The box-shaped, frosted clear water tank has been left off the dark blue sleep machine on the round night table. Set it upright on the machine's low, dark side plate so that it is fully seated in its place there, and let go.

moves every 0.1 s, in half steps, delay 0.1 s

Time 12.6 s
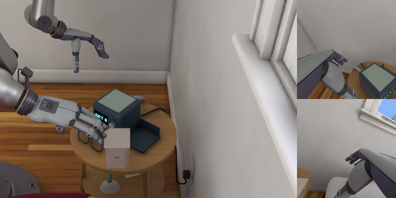C537 R463675448538590521590469470105t516488636i528615637m506616638r482616634 L455697566532592476426508433106t517512636i528385637m505384638r482384634

hold
R502502508497494499500
R504504520495482497500
R509510535492470494500
R511516549489458491500
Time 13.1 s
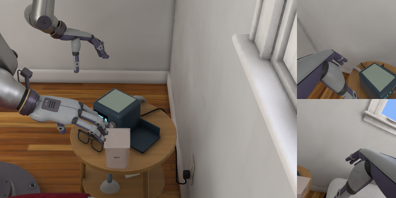C537 R464675451537590522592467478105t516488636i528615637m506616638r482616634 L455697566532592476426508433106t517512636i528385637m505384638r482384634

R516524564484448490500
R519534574481440487500
R520540576479438486500
R520546576478438484500
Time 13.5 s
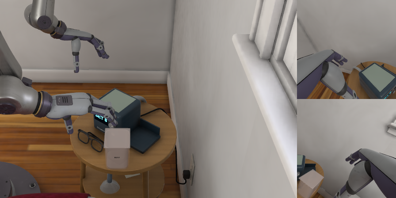C537 R468682465535590525589460520105t516488636i528615637m506616638r482616634 L455697566532592476426508433106t517512636i528385637m505384638r482384634

R521552577477438482500
R518556576477438482500
R517556574477438482500
R517558568475440481500
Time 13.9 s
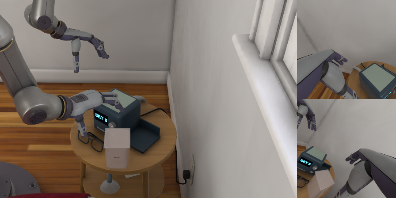C537 R472693482534591525564458564105t516488636i528615637m505616638r482616634 L455697566532592476426508433106t517512636i528385637m505384638r482384634

R516556562474442479500
R514554558476440478500
R511546547479446479500
R509540535481454481500
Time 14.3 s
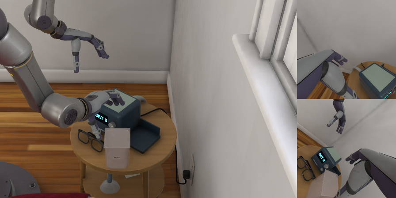C537 R475705495537590523524467591105t516488636i528615637m505616638r482616634 L455697566532592476426508433106t517512636i528385637m506384638r482384634

R506528525484464484500
R505518515490476488500
R502510508494486496500
hold
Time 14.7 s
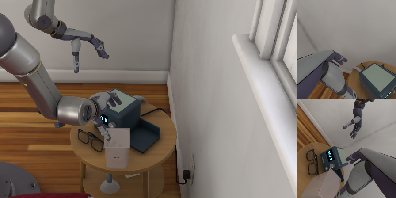C537 R476710500540589523500475597105t516488636i528615637m506616638r482616634 L455697566532592476426508433106t517512636i528385637m505384638r482384634

R500500500
hold
hold
R506506498
R513516496
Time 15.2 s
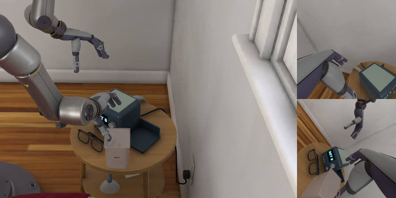C537 R476710500540589523497476597105t516488636i528615637m506616638r482616634 L455697566532592476426508433106t517512636i528385637m505384638r482384634

R520532496
R522546497501502497500
R518554498
R512556498
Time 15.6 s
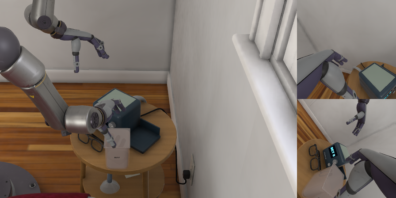C537 R480718499541588523498475597105t516488636i528615637m506616638r482616634 L455697566532592476426508433106t517512636i528385637m505384638r482384634

R506550498
R502536499
R500526500
R500522500
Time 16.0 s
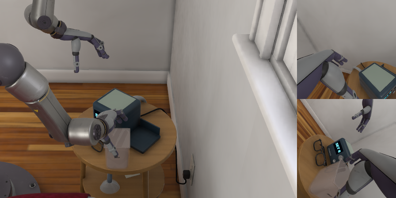C537 R482727499541588523498475597105t516488636i528615637m505616638r482616634 L455697566532592476426508433106t517512636i528385637m506384638r482384634

R500516500
hold
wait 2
Rt500506501i499494501m500494500r501494500
Rt500511501i499489501m500488500r501488500
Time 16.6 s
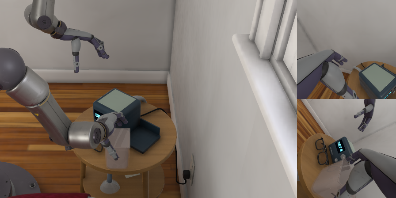C537 R482730499541588523498475597105t516488636i528615637m506616638r482616634 L455697566532592476426508433106t517512636i528385637m506384638r482384634

Rt500512501i499488500m500488500r501488500
Rt500509500i500502500m500488500r501489500
Rt500505501i500500501m500501500r500497500
Rt500513502i500494501m500499500
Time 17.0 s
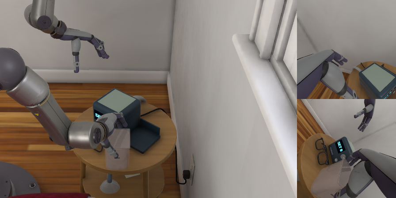C537 R482730499541588523498475597095t517495636i528607638m505606638r484602634 L455697566532592476426508433106t517512636i528385637m505384638r482384634

Rt500521502i499488501m500495500
Rt500522502i499488501m500493500
R500490500m500492500
R500474500m500491500
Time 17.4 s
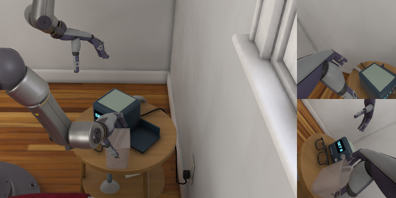C537 R482730499541588523498475597093t516497637i528607638m506607638r484602634 L455697566532592476426508433106t517512636i528385637m506384638r482384634

R503452501500502500500t501521501
R506432500
R521430502500512500500
R543446503500526500500
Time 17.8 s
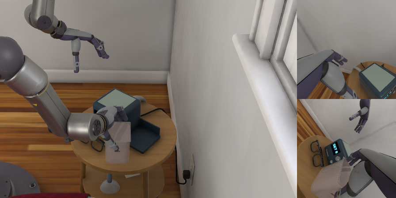C537 R482723499541588523499475597093t516497637i528607638m505607638r484602634 L455697566532592476426508433106t517512636i528385637m506384638r482384634

R559468515500534500500
R567488525500540500500
R560502544500542500500
R550508558498544501500
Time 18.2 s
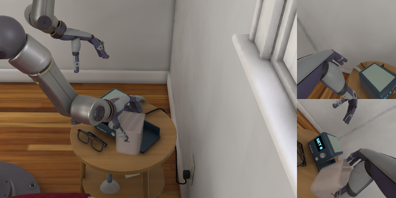C537 R494713501545588513521475594093t516497637i528607638m505607638r484602634 L455697566532592476426508433106t517512636i528385637m505384638r482384634

R537512564497542499500
R526514569497540499500
R514514558497534499500
R506510544498524501500
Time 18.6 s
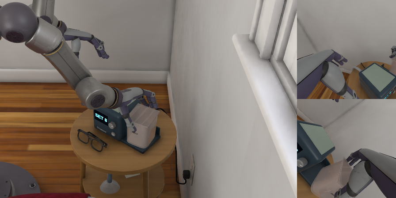C537 R503715513547588498549475583093t516497637i528607638m506607638r484602634 L455697566532592476426508433106t517512636i528385637m506384638r482384634

R502506527500514500500
hold
R501500502
hold
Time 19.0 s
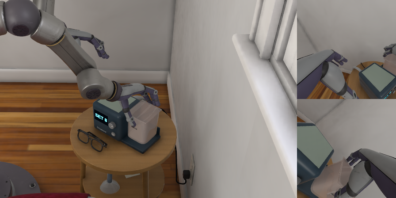C537 R504717519546589493559476577093t516498637i528607638m505607638r484602634 L455697566532592476426508433106t517512636i528385637m505384638r482384634

hold
R499502504
R497506509
R495512516499500498500
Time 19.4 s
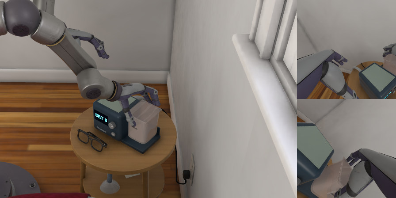C537 R504717520546588493559476577093t516498637i528607638m505607638r484602634 L455697566532592476426508433106t517512636i528385637m505384638r482384634

R494518521499502498500
R495524518499502498500
R497528511499502498500
R498528507
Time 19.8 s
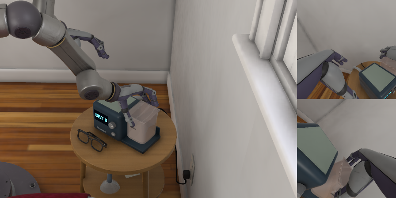C537 R502722524547588492559475577093t516498637i528607638m505607638r484602634 L455697566532592476426508433106t517512636i528385637m505384638r482384634

R499520503
R500516500
R502512499
R500508500
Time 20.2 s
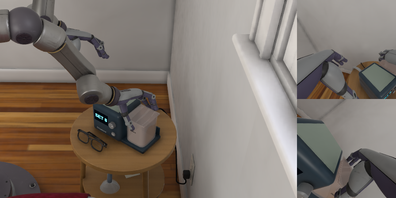C537 R502726524547588492560475576093t516498637i528607638m506607638r484602634 L455697566532592476426508433106t517512636i528385637m506384638r482384634

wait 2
Rt501514501i499491501m500494500
Rt500504500i500498500m500498500
Rt500499500i500501500m500501500r500501500
Ri500502500m500502500r500502500
Rt500499500i500502500m500502500r500503500
Rt500498500i500502500m500503500r500503500
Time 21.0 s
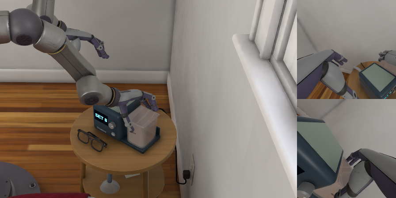C537 R502727524547588491560475576098t516495637i528610638m505609638r483604634 L455697566532592476426508433106t517512636i528385637m506384638r482384634

Rt500495500i500503500m500504500r499507500
R500502500i500503500r499508500
Ri500501500
Rr500503500
R500496500
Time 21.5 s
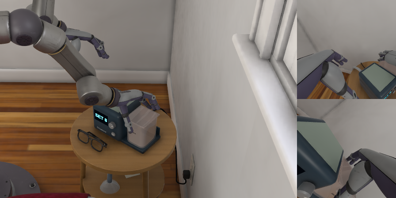C537 R502727524547588492560475576105t516490636i528613638m505613638r483612634 L455697566532592476426508433106t517512636i528385637m505384638r482384634

R500482500
R497466499
R491446497
R484430495
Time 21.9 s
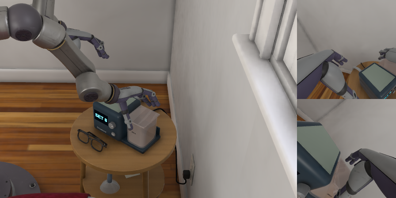C537 R502723524547588492559475577105t516490636i528612638m506613638r483613634 L455697566532592476426508433106t517512636i528385637m506384638r482384634

R470420491
R455424485
R444430482
R440444482
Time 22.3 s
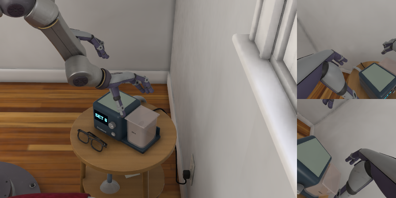C537 R494705521548587492559475576105t516490636i528612638m505613638r483613634 L455697566532592476426508433106t517512636i528385637m506384638r482384634

R448464483
R465480488
R484492495
R495498497
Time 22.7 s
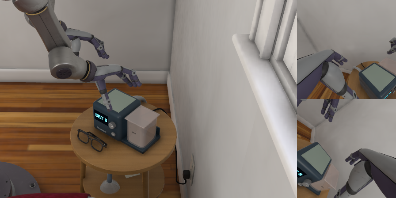C537 R485698519548588492559475576105t516490636i528612638m505613638r483613634 L455697566532592476426508433106t517512636i528385637m506384638r482384634

hold
hold
hold
hold
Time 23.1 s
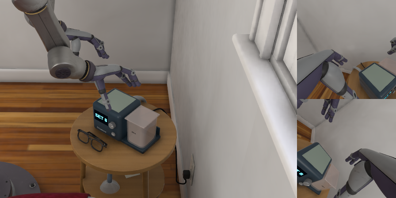C537 R485698518547588492559475576105t516490636i528612638m505613638r483613634 L455697566532592476426508433106t517512636i528385637m506384638r482384634

hold
hold
hold
hold
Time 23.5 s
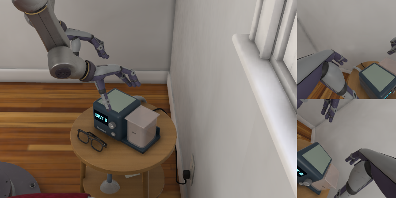C537 R485698518547588492559475576105t516490636i528612638m505613638r483613634 L455697566532592476426508433106t517512636i528385637m505384638r482384634

done
